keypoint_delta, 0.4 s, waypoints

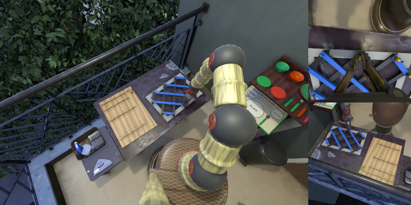R 273 1010 467, -1 100 -1, -71 -1 -70, 14. Base. Camera 1682, 0 90 43, 100 0 0

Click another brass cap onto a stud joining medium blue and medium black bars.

R500498500496500495505500504 B500500500
